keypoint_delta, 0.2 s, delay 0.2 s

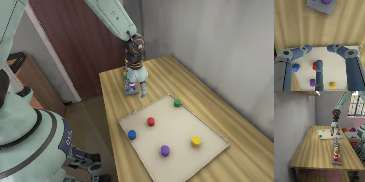R -37 450 504, -1 100 0, 100 1 -4, 44, tips 0 -30 147, 26 15 147, -26 15 147. Base. Camera 551, -7 66 75, 99 11 0

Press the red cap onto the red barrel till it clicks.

R528528418499500500508499499t500500500i500500500m500500500 B500500500
